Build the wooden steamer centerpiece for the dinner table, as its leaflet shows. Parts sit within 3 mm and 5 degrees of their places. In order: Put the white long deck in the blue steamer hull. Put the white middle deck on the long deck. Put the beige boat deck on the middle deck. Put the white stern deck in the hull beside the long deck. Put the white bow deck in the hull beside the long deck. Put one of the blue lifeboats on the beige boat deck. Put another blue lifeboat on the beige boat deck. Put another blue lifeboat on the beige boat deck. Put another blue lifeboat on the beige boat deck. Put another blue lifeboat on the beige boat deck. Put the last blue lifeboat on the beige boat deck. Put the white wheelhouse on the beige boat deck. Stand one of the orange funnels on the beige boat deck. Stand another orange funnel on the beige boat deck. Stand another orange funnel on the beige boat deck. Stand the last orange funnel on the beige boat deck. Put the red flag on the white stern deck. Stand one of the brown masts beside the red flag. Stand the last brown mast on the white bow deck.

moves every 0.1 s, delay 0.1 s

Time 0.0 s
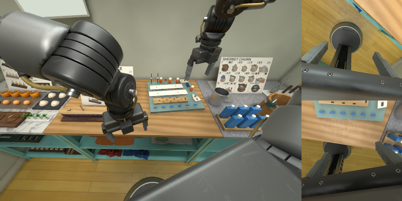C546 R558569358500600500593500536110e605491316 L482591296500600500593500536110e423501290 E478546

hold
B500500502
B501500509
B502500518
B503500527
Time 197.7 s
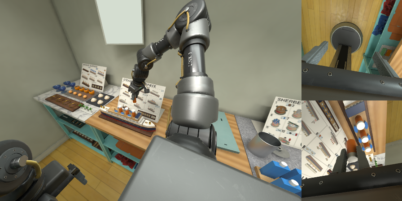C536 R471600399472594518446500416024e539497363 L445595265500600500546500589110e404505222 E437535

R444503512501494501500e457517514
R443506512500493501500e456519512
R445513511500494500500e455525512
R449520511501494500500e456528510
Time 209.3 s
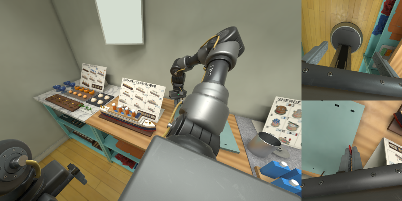C536 R548618395504599484402501482005e574515361 L444594265500600500546500589110e404505222 E437535

R464487489500520500500
R463487493500520500500
R463487497500519501500
R463487500499519501500
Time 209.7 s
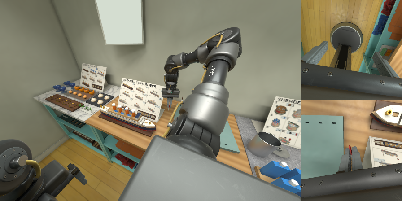C536 R533613390499599484401501510005e573515362 L444594265500600500546500589110e404505222 E437535

R463487503499519500500
R463487507500519500500
R463487510500519500500
R463487513500520501500
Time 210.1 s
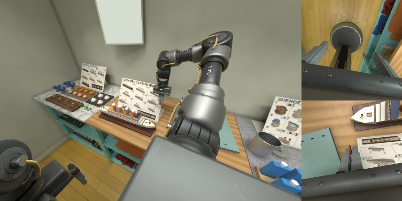C536 R518607392494599484407501536005e568518366 L444594265500600500546500589110e404505222 E437535

R463487517500520501500
R464487520500519500500
R464487523500519500500
R463486523500519501500
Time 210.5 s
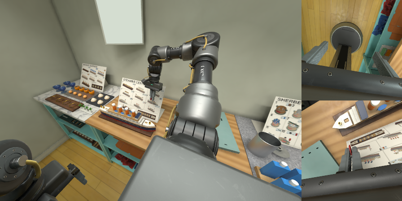C536 R503602398490599486421501561005e558518371 L444594265500600500546500589110e404505222 E437535

R463486524501520501500
R464486524501519500500
R463486524501519500500
R463487524500519501500
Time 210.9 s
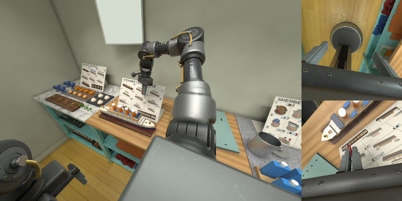C536 R488597408487599489441501581005e543514373 L444594265500600500546500589110e404505222 E437535

R464487524500519501500
R466488523501518501500
R469488521501517500500
R476491515501513500500
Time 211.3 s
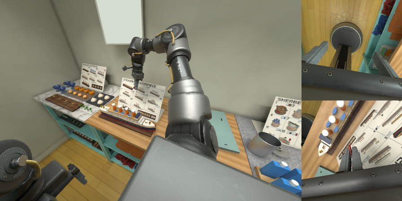C536 R473591418484599493464501593005e526512374 L445594265500600500546500589110e404505222 E437535

R484494510500508500500
R493497505500504501500
hold
hold
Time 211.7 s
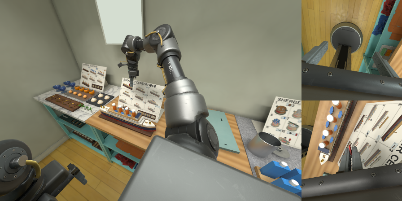C536 R466589423483599496477501597005e516513374 L445594265500600500546500589110e404505222 E437535

hold
hold
B503501505
L500500500 B511501519
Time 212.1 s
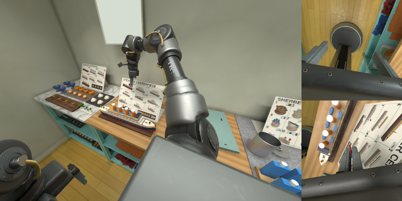C536 R466589423483598496477500597005e516513374 L444594265500600500546500589110e404505222 E437535

R498500500 B522501535
R493501500 B531502544
B535502547
R495501500 L496501500 B532501542
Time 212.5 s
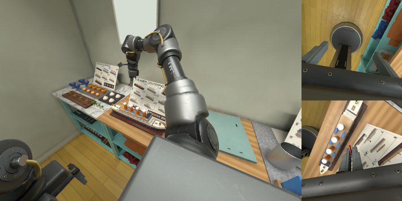C536 R465588423482598496477500597005e515513374 L444594266499600500546500589110e403505223 E437535

B524500530
R507497498 B512500513
R510497499
hold
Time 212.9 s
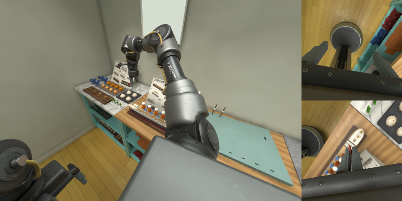C536 R466589423484599496477501597005e518513373 L445595265501600500546500589110e406505222 E437535

hold
hold
hold
hold
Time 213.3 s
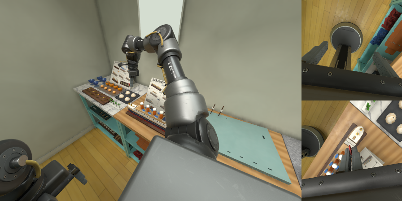C536 R466589423483598496477500597005e516513373 L444594265500600500546500589110e404505222 E437535

R502499499
hold
hold
hold
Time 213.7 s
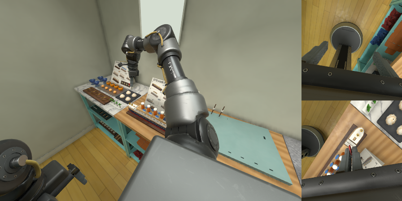C536 R466589423483598496477500597005e516513374 L444594265500600500546500589110e404505222 E437535

R499501500 L499501500
R500506500e500506500 L500506499e500506500
R501514500e500514500 L501514499e500514500
R501522500e501521501 L500522500e499522500
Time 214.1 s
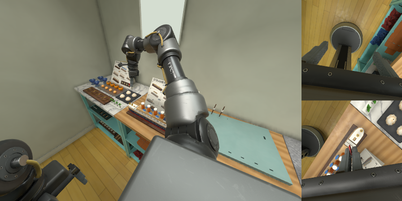C536 R466589423483598496477500597005e517513374 L445595266500600500546500589110e404505223 E437535

R499527500e502524501 L499527501e499525502
R499526499e501524501 L499526500e499525502
R500522499e500522500 L500522499e500522500
R501521499e500522500 L501521499e500522500
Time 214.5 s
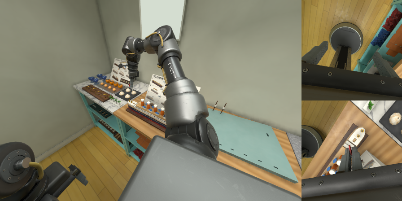C536 R466591423483598496477500597005e517514374 L444596265500600500546500589110e404506223 E437535

R500520500e500522500 L501520499e500521500
R500516500e499519499 L500516500e501518498
R500508500e498512498 L499509500e502510497
hold
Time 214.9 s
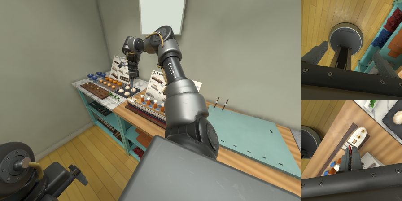C536 R466590423483598496477500597005e517514374 L445595265500600500546500589110e404506223 E437535

hold
hold
R500501500
hold
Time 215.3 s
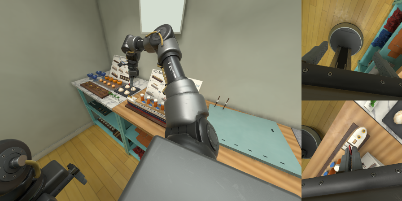C536 R466588423483598496477500597005e516513374 L444594265500600500546500589110e404505222 E437535

R499501501500502500500 L500500500
R498502502500506500500
R496505504500510500500
R493507506500514500500
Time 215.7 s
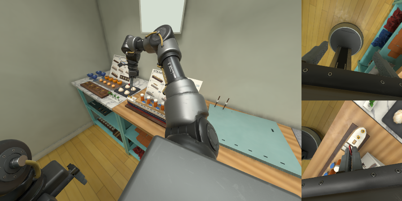C536 R465589424483598496481500598005e516513374 L444594265500600500546500589110e404505222 E437535

R492509507500517500500
R492509507500518500500
R492509507501518500500
R492508507501518500500
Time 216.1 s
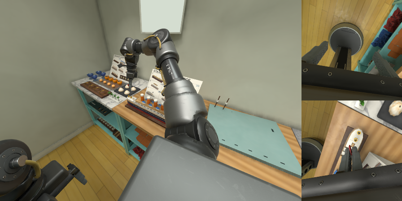C536 R462592426483599500503501600005e514517375 L444594265500600500546500589110e404505222 E437535

R492508508500518501500
R492508508500518501500 L500500500
R492509508500518500500
R492510507500518500500
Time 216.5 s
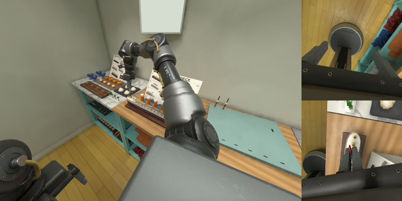C536 R459596430483598505529500596005e511520376 L444594265500600500546500589110e404505222 E437535

R492510507501518500500
R493511506501517500500
R494511505500513500500
R496511503500509500500
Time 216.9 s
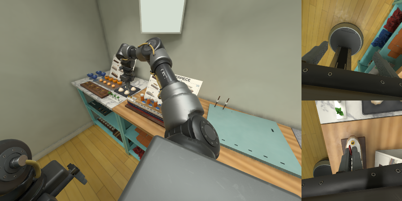C536 R456600433485598510552500585005e506524377 L444594265500600500546500589110e404505222 E437535

R497508502500505500500
hold
R500500500
hold
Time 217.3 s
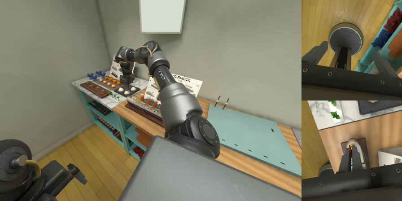C536 R455604434486598510560500580005e504527377 L444594265500600500546500589110e404505222 E437535

hold
R500503500502501502500
R500505500503501503500
R500505500503500504500
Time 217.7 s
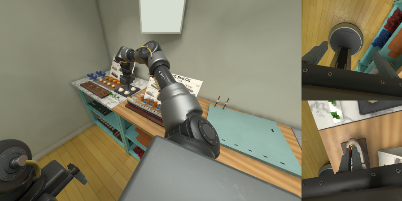C536 R455604434485598511560500580005e506527378 L445594265500600500546500589110e404505222 E437535

R500503500502500504500
hold
hold
hold
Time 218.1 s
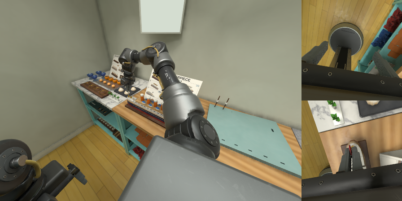C536 R455606434481597515560500580005e511528379 L444594265500600500546500589110e404505222 E437535

hold
hold
R501501500
R500503500501500500500
R500504500
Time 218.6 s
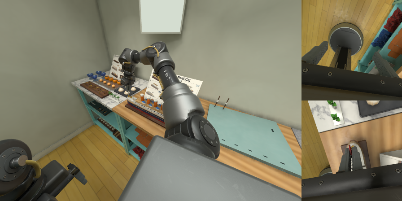C536 R455606434481597515560500580005e512528379 L444594265500600500546500589110e404505222 E437535

R500504499
R500504500
R500504500
R500505500500499499500
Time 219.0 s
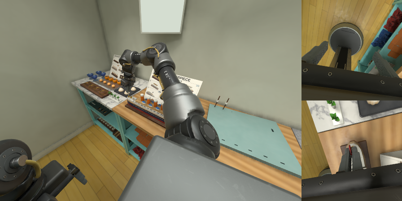C536 R455608434481597515560499580005e512529380 L444594265500600500546500589110e404505222 E437535

R500505500
R499505500500500500500
R499504500
R500504500
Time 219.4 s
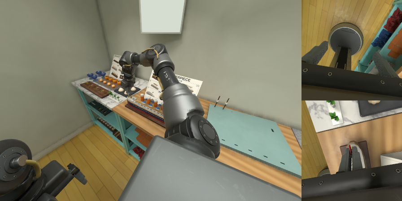C536 R455610434481597515560499580005e511530380 L444594265500600500546500589110e404505222 E437535

R500504500
hold
hold
R500496500
R500491500
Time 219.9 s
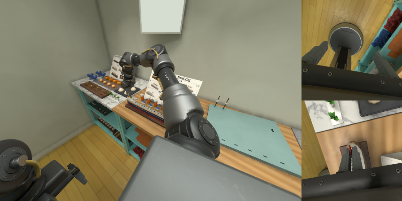C536 R454611434481597515560499580005e511530380 L444594266500600500546500589110e404505222 E437535

R500487500
R500487499
R500491499
hold
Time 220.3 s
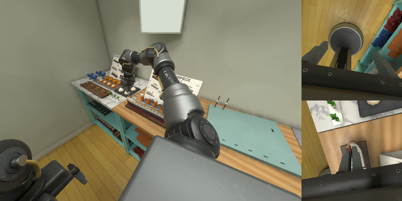C536 R455607434481597515560499580005e512528379 L444594265500600500546500589110e404505222 E437535

hold
hold
R500500500502500502500
R500500500503500505500
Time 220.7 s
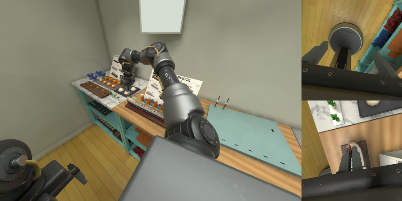C536 R455606434481597515560499580005e511528379 L444594265500600500546500589110e404505222 E437535

R501499500504501506500
R502499500504501507500
R501499500504501507500
R501499499504501507500
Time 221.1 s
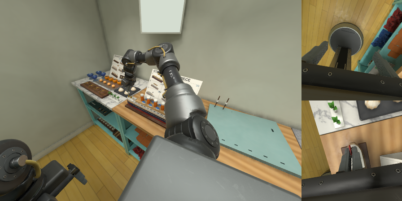C536 R455606434474594520561499579005e520529381 L444594265500600500546500589110e404505222 E437535

R500499499504501506500
R500499499503500505500
R500499500502500503500
hold
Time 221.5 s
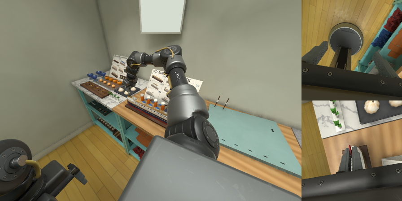C536 R455606434467591526562501579005e529531382 L444594265500600500546500589110e404505222 E437535

hold
R500500499
hold
R501501499
R501503499500500499500
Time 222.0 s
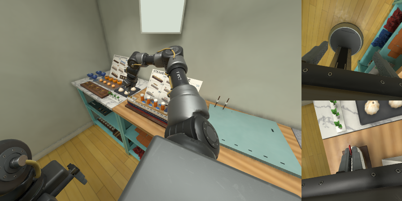C536 R455606434465590526562501579005e530531382 L444594265500600500546500589110e404505222 E437535

R500504499
R500504499
R500504500
R500505500
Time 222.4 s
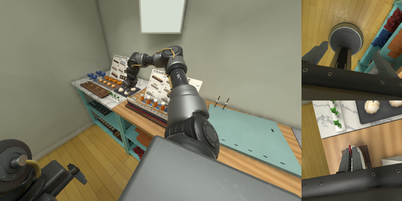C536 R455607434466590527562500579005e529532382 L444594266500600500546500589110e404505222 E437535

R500507500
R500509500
R500501501
hold
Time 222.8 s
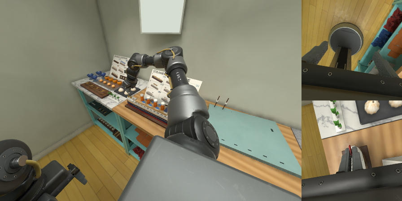C536 R455607434466590528562500579005e529532382 L444594266500600500546500589110e404505223 E437535

R500501501
hold
hold
hold
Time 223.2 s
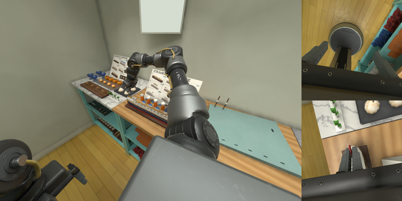C536 R455607434466590527562500579005e529532382 L444594266500600500546500589110e404505222 E437535

R500499499
R500497499
R500496500
hold
hold
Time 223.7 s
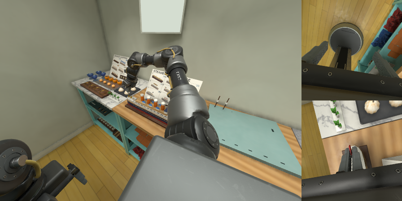C536 R455606434466590526562500579005e529531381 L444594265500600500546500589110e404505222 E437535

hold
R500500500499500498500
R500500499497500496500
R500499499496500495500
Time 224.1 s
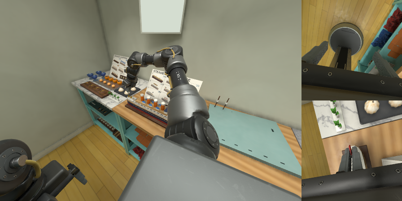C536 R455606434467591526562500579005e529531381 L444594265500600500546500589110e404505222 E437535

R499499500496500494500
R499499500497500495500
R500499500497500496500
hold
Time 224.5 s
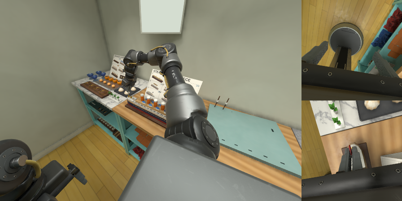C536 R455606434474594521562500579005e521528381 L444594265500600500546500589110e404505222 E437535

hold
R500500499
hold
hold
R500501500
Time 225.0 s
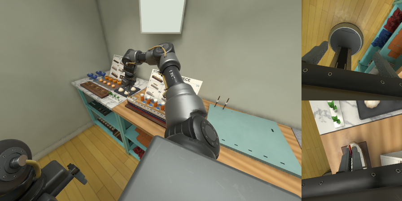C536 R455606434475595519562500579005e519528380 L444594265500600500546500589110e404505222 E437535

R500503500
R500504500
R499504500
R499504500
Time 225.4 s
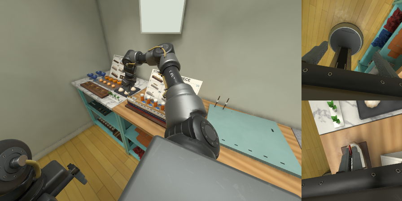C536 R455607434475595519562500579005e519529380 L444594265500600500546500589110e404505222 E437535

R500504500
R500505500
R500505500
R500505500
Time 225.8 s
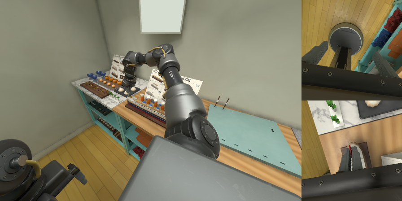C536 R455609434475595519562500579005e519530381 L444594265500600500546500589110e404505222 E437535

R499505500
R499504500
R499504500
hold
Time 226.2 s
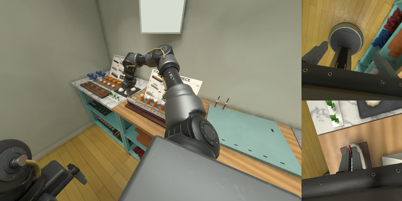C536 R455610434475595520562500579005e518530381 L444594266500600500546500589110e404505223 E437535

hold
R500498500
R500493500
R500488500
R499487500
R498490500
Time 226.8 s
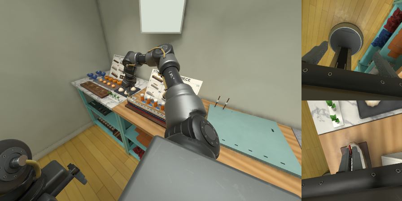C536 R455608433476595519562500579005e519529380 L444594265500600500546500589110e404505222 E437535

hold
hold
hold
R501500500
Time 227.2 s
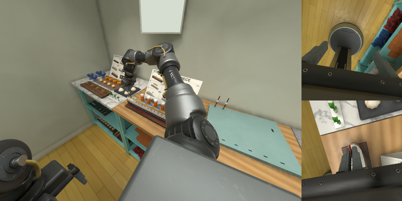C536 R455606434475595519562500579005e519528380 L444594265500600500546500589110e404505222 E437535

hold
hold
R502499499502500502500
R503498498503500504500
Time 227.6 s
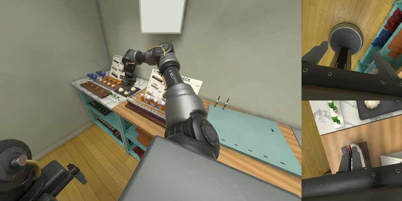C536 R455606434475595519562500579005e519528380 L444594265500600500546500589110e404505222 E437535

R504497497503500505500
R503497497502500504500
hold
hold
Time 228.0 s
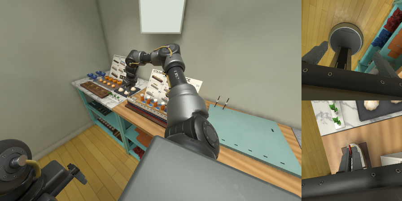C536 R456605433470593523562500579005e526529381 L444594265500600500546500589110e404505222 E437535

hold
hold
R501500500
hold
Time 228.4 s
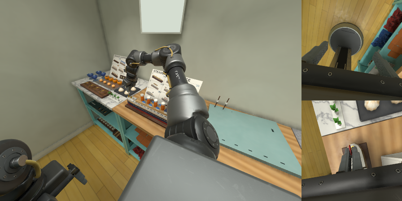C536 R456605433470592523562500579005e527529381 L444594265500600500546500589110e404505222 E437535

R500500500501500500500
R500502500
R500503499501501501500
R501504500
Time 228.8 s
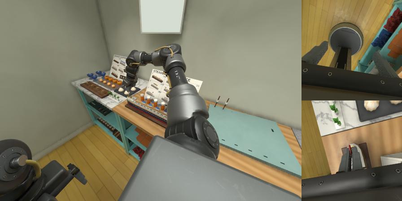C536 R456605433470592524562500579005e527530381 L444594265500600500546500589110e404505222 E437535

R500504500
R500504500
R500504499
R500506500
